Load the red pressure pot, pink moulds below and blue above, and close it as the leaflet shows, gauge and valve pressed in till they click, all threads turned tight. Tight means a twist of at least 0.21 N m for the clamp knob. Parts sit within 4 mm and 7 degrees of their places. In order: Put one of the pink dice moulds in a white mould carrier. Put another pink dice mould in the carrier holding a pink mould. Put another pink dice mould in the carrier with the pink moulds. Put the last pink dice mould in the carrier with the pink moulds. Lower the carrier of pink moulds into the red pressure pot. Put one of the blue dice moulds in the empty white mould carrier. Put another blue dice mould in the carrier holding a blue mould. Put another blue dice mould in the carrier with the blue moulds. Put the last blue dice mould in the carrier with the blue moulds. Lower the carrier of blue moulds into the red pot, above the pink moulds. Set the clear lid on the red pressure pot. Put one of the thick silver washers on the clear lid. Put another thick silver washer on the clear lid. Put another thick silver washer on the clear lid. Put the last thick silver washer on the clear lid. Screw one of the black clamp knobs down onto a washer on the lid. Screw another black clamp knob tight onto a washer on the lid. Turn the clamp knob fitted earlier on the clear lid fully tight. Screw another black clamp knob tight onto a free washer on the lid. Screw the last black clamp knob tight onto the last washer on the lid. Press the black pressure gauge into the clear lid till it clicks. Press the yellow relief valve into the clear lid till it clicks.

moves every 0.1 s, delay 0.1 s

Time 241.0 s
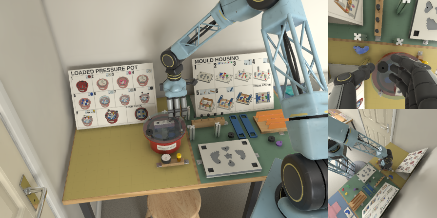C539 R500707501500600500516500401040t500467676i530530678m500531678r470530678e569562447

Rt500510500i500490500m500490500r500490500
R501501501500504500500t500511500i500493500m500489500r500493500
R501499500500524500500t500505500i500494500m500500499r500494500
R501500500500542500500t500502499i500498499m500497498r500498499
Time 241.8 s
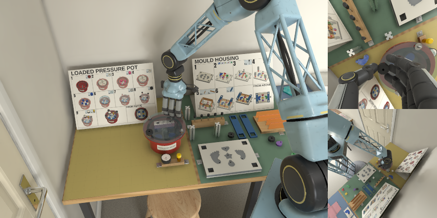C539 R501709501500600500455500411024t500477675i530516676m500525678r470516676e561559443

R500499498500552499500i500496499m500482495r500496499
R500499497501553499500m500480494r500498500
R499499497501553500500
R499499498500552499500t500519492i500499500m500479494r500499500
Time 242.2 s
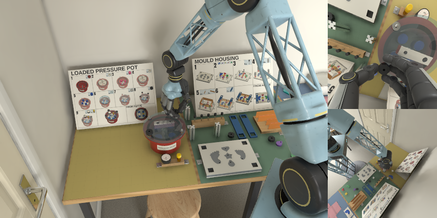C539 R502709501500600500406500466023t500480674i530508674m500527679r470508674e553557438

R499498498500552499500
R498499498500552499500
R498499498501552499500
R498499499500552499500
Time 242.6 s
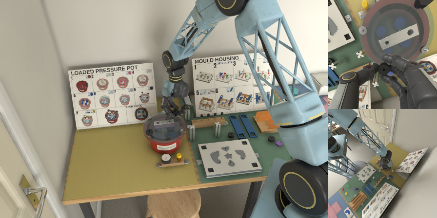C539 R502709500499600500413500549023t500480675i530508674m500527679r470508674e541556431

R498498499500552499500
R498499499500552499500
R498499500500552499500
R498499500500552499500
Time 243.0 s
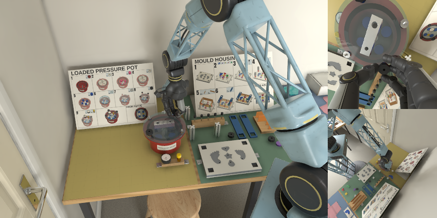C539 R501709499500600500462500592023t500480675i530508674m500527679r470508674e534556427

R499499501500552499500
R499498501500552500500
R499498501500552500500
R500499501500552500500
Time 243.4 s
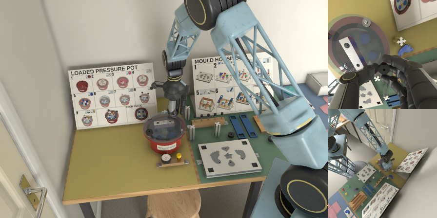C539 R500709499500600500545500589023t500480675i530508674m500527679r470508674e522558420

R500499501500552499500
R500498501500552500500
R500498501500551500500t500519492i500499500m500477493r500499500
R501498501500550500500
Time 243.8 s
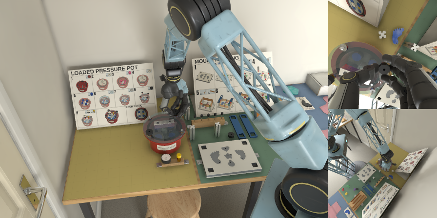C539 R500709500500600500590500543023t500480675i530508674m500527679r470508674e515561416

R501499500500550500500
R501498500500550500500
R502498500500550500500
R501499500500543500500
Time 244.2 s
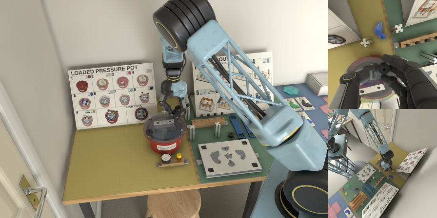C539 R500709501500600500593500463023t500480675i530507674m500527679r470507674e504568410

R501498499500525500500
hold
R501499498500501500500
hold
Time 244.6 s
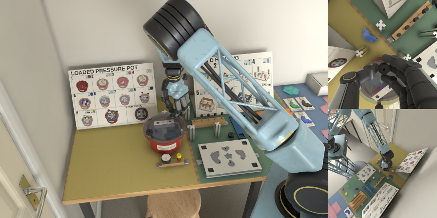C539 R500709501500600500577500436023t500480675i530507674m500527679r470507674e501570409

hold
Rt500513495m500485496
R501498498500498501500t500503499m500496499
R501496498500497501500t500499500m500501500
R500493498500493500500i500501500r500501500
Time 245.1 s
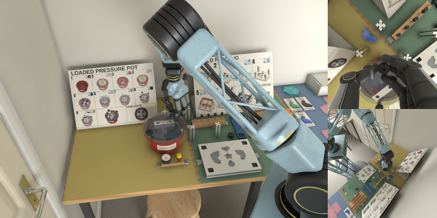C539 R500709501500600500577500436024t500479676i530507674m500527679r470507674e501570409

R500489498499477500500t500500499i500502500m500501500r500502500
R500486498499460500500t500500499m500501500
R501488499500451500500t500497499i500504500m500504499r500505500
R500495498500449500500t500493500i500513502m500506499r500513502
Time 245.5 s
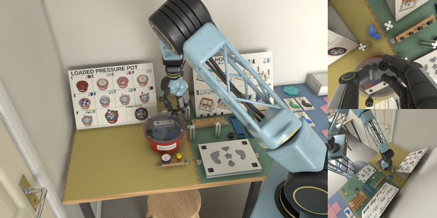C539 R500705500500600500593500463027t500478675i530508674m500529679r470508674e506565410

R499500498500449500500t500490500i500519503m500507499r500519503
R501500499499449500500i500517503m500503499r500517503
R501499499499449501500i500511502r500511502
R501499499499450501500t500498501m500498500
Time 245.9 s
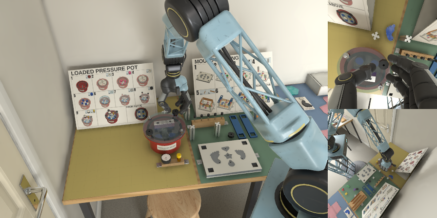C539 R500704500501600500593499536042t500470675i530525676m500535678r470525676e515559413

R501500499500450500500i500503501m500497500
R501500499500449500500m500497500r500502501
R501500499500449501500m500497500
R502500500499449501500
